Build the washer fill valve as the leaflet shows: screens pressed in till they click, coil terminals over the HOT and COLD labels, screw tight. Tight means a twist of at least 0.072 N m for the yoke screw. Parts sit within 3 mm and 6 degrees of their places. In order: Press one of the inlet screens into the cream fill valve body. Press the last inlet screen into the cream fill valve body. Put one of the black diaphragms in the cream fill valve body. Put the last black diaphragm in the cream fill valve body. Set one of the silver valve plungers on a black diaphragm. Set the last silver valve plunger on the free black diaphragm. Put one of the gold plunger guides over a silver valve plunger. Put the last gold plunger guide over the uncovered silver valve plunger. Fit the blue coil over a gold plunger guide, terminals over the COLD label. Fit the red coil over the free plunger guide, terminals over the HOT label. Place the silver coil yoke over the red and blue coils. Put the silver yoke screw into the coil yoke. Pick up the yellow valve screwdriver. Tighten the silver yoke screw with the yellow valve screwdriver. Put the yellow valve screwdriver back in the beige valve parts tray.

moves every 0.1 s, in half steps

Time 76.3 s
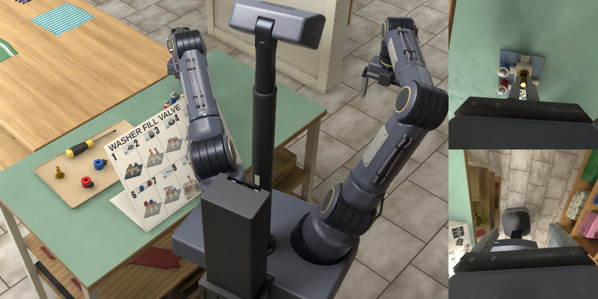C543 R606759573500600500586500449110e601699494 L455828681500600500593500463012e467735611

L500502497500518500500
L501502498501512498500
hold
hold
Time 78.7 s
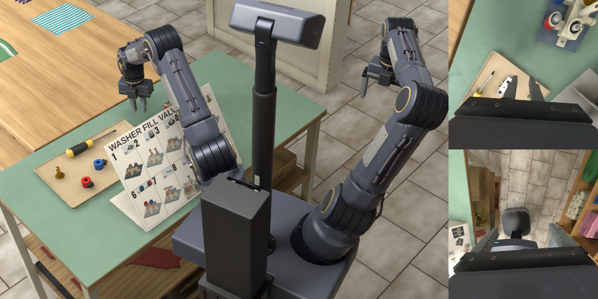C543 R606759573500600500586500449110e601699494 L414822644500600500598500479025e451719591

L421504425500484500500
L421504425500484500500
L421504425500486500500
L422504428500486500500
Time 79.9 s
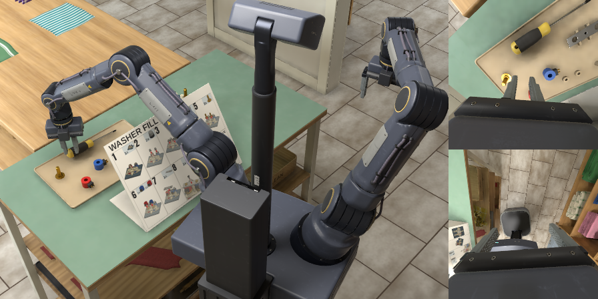C543 R606759573500600500586500449110e601699495 L364827599500600500599500511025e429728580

L432514433500488500500
L451520455500492500500
L476526475
L493520492500498503500
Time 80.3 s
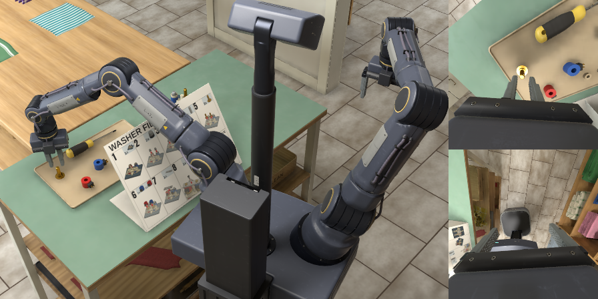C543 R606759573500600500586500449110e601699495 L353832589501600500598499518025e421735577

L500510497
hold
L501498498500500500500
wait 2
L500514497
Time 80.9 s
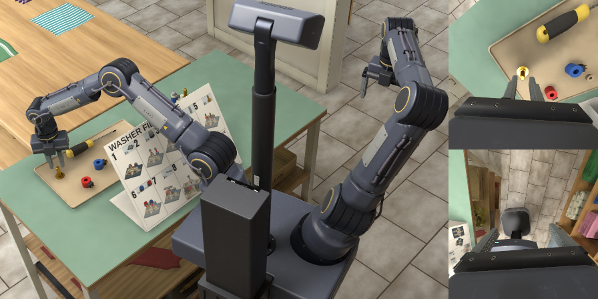C543 R606759573500600500586500449110e601699494 L353833589500600500598500518025e421736577

L498528499
L498530499
L500522497
L501510498
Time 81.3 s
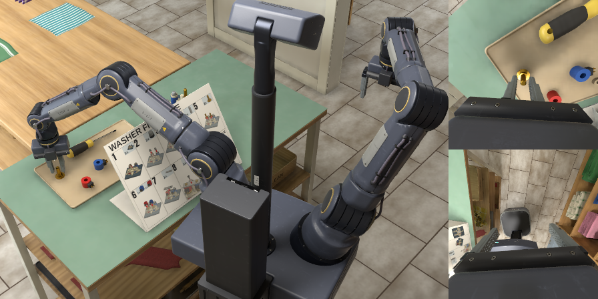C543 R606759573500600500586500449110e601699495 L353838589500600500598500518025e419739577

L501502498
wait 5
L501498498500500500476
hold
hold
hold
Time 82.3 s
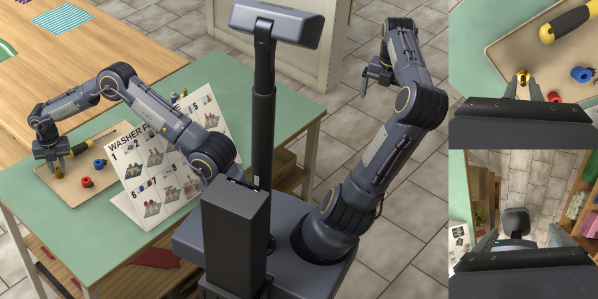C543 R606759573500600500586500449110e601699495 L353839589500600500598500518019e419739577

hold
hold
L503486500
L508464503
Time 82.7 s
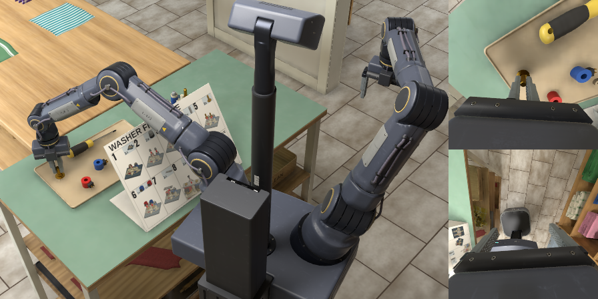C543 R606759573500600500586500449110e601699495 L353838589500600500598500518012e419739577

L527454517
L554460542
L575472560
L582480565
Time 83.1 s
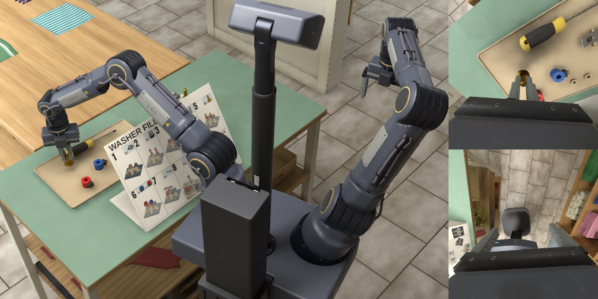C543 R606759573500600500586500449110e601699494 L363830597500600500598500518012e427730580

L583482566
L583484566
L583484566
L583484566
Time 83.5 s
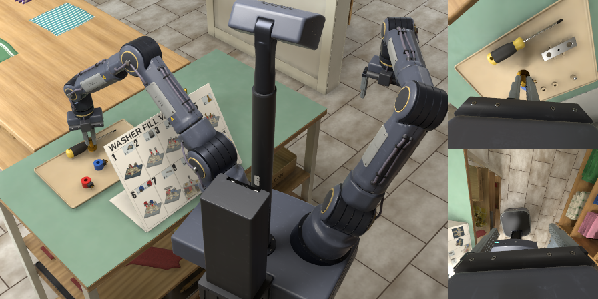C543 R606759573500600500586500449110e601699495 L381827612500600500598501518012e438722584

L585484567
L583484566
L583484566
L583482566
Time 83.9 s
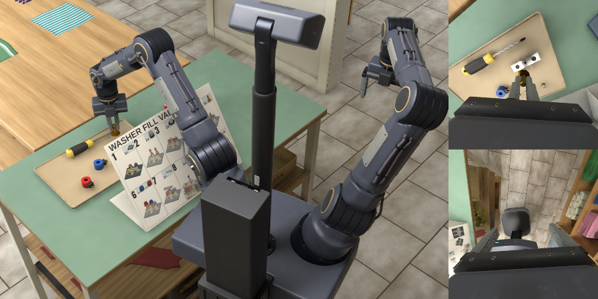C543 R606759573500600500586500449110e601699495 L399824627499600500598501519012e446718586

L584482564
L584484564
L583484566
L583484566
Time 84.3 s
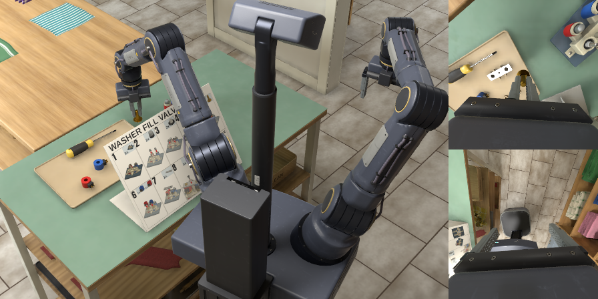C543 R606759573500600500586500449110e601699494 L417821642500600500598500518012e454716590

L583484566
L583484566
L585484567
L585482567
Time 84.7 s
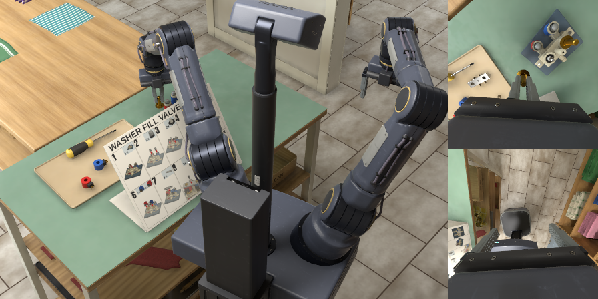C543 R606759573500600500586500449110e601699494 L435818657500600500598500519012e461718595

L575492557
L562506548
L541518532501500498500
L518524513
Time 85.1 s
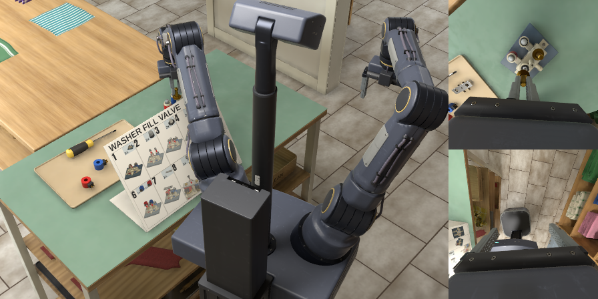C543 R606759573500600500586500449110e601699494 L448818667500600500598500518012e466722601

L503518500
L501506496
L501500496
hold
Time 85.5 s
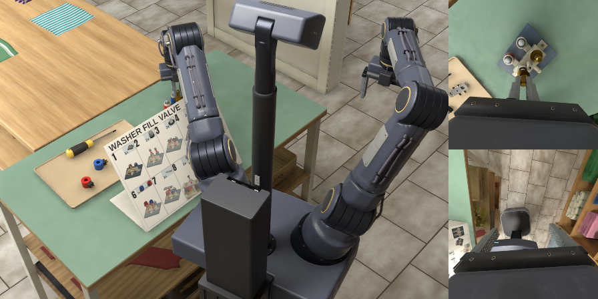C543 R606759573500600500586500449110e601699494 L449822668500600500598500518012e466723602

hold
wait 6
L500508497
L500518497
L500522497
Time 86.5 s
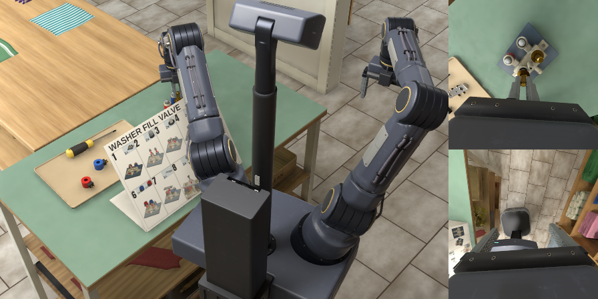C543 R606759573500600500586500449110e601699494 L449824668500600500598500518012e466724603

L501518498
L501510498500504500500
L501504498500508500500
L500502497500514500500
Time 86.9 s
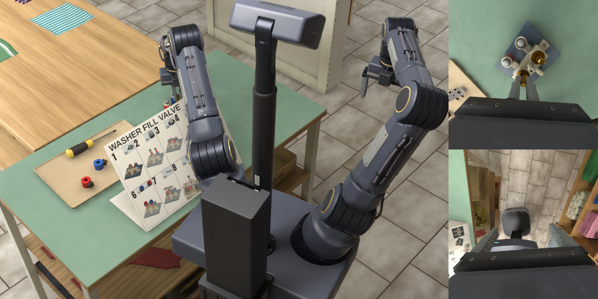C543 R606759573500600500586500449110e601699494 L449827668500600500599500516012e466726604

L500502497500520500500
L501500498500526500500
L501500498502528501500
L500500497502528501500
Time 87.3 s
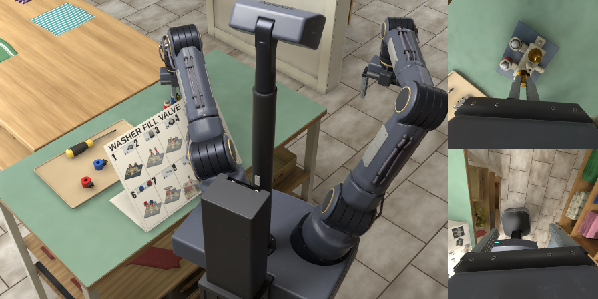C543 R606759573500600500586500449110e601699494 L449827668500600500600500498012e465726604

L499502494500528500500
L501502496500528500500
L501502496500528500500
L500504497500526500500
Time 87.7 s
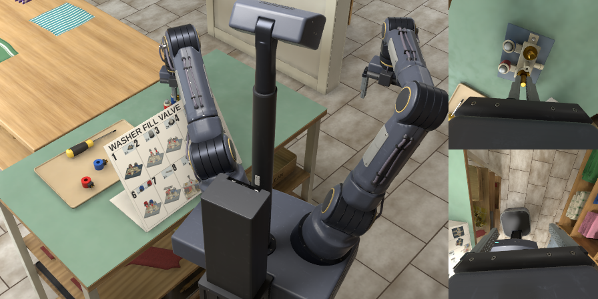C543 R606759573500600500586500449110e601699494 L449827668500600500597500477012e463726604

L500506497500526500500
L500506497500526500500
L498506499500524500500
L498502499500518500500
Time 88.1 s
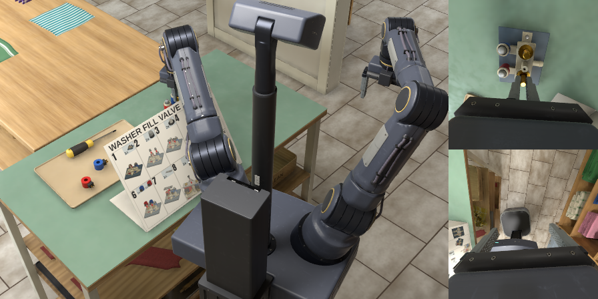C543 R606759573500600500586500449110e601699494 L449829668500600500591500459012e462726604

L501502498500512500500
hold
hold
L500498497
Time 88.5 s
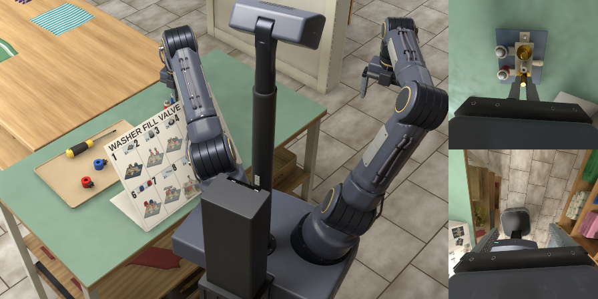C543 R606759573500600500586500449110e601699494 L449829668500600500589500454012e462727604

hold
hold
hold
L501498498500500500531
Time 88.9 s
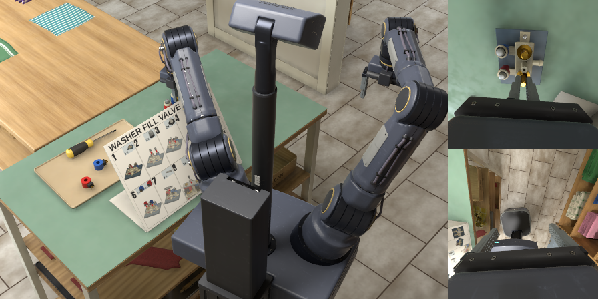C543 R606759573500600500586500449110e601699494 L449829668500600500589500454012e462727604

hold
hold
hold
hold
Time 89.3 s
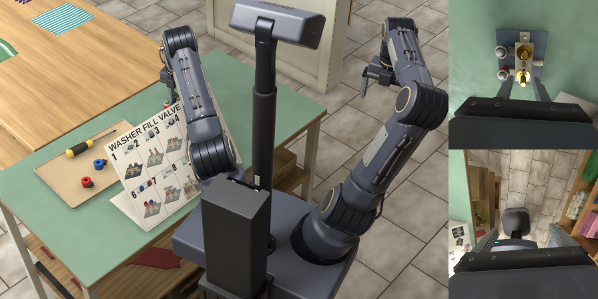C543 R606759573500600500586500449110e601699494 L449829668500600499589500454043e462727604

hold
L499484494
L498460493502498501500
L483456480502486501500
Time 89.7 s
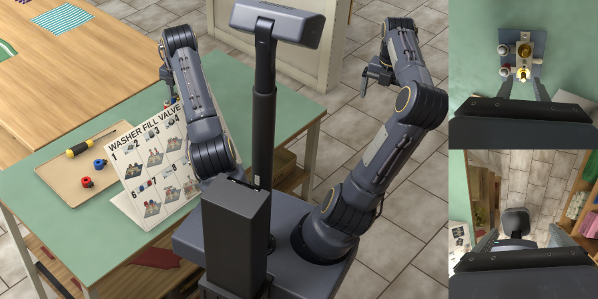C543 R606759573500600500586500449110e601699494 L448824667500600500590500456043e462725602

L462472457500464500500
L445490440500450500500
L440500433500446500500
L440506433500446500500
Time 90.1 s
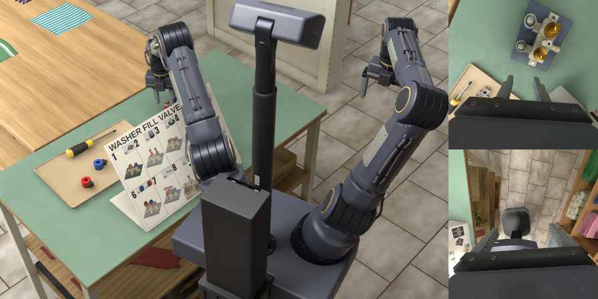C543 R606759573500600500586500449110e601699494 L437823655500600500600500491043e459719596

L440508436500446500500
L440506433500444500500
L440506433500444500500
L440506436500446500500
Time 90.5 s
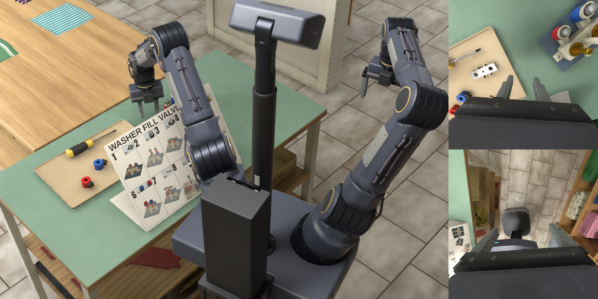C543 R606759573500600500586500449110e601699494 L423825641500600500595500532043e456716591

L437506434500446500500
L440506433500446500500
L441506435500446500500
L440506433500444500500
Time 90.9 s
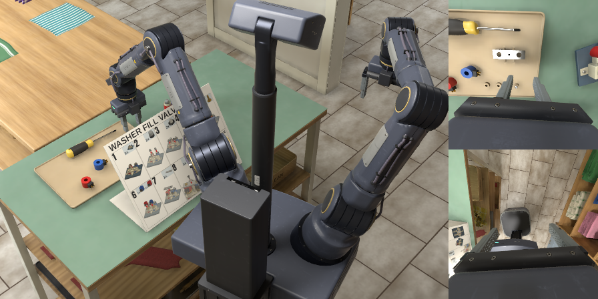C543 R606759573500600500586500449110e601699494 L410827628500600500574500568043e452715588

L440506436500446500500
L440508433500446500500
L438508432500446500500
L440506433500446500500
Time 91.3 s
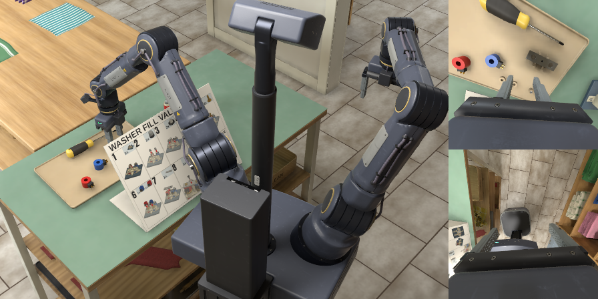C543 R606759573500600500586500449110e601699495 L397829614500600500541500591043e448717586

L438506435500444500500
L443510439500448500500
L447514441500452500500e476524509
L460520453500462500500
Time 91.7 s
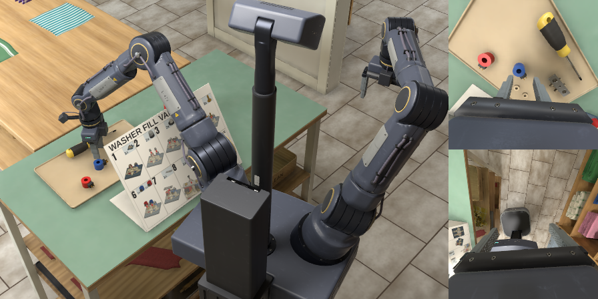C543 R606759573500600500586500449110e601699495 L384832601501600500503500600043e442721587

L479528475500480500500
L494522491
hold
L501500498
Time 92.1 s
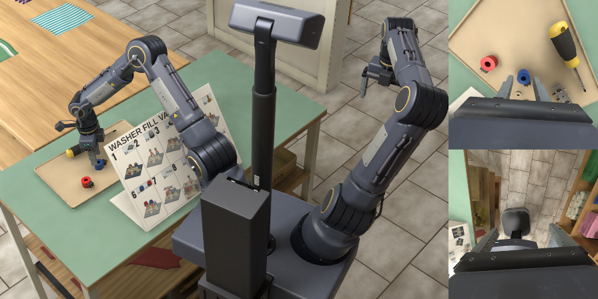C543 R606759573500600500586500449110e601699495 L383835599501600500498500600043e440724588

L501498498
hold
L501504498
L501514498
L501522498
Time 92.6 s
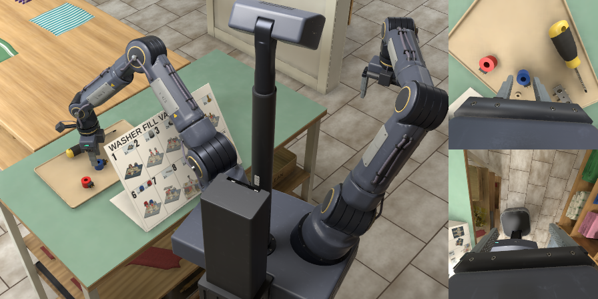C543 R606759573500600500586500449110e601699495 L383837600501600500499500600043e439725589

L498526499
L500522497
L500514497
L501506498
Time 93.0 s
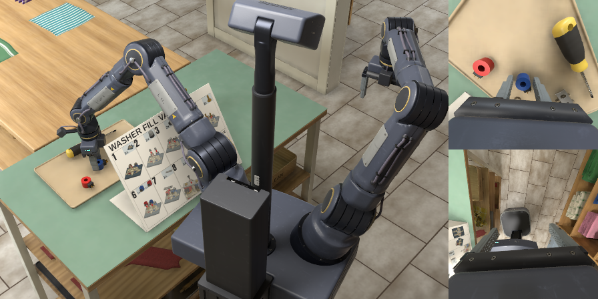C543 R606759573500600500586500449110e601699495 L383842600501600500499500600043e437728590

L501502498
hold
hold
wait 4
L501498498499502502460
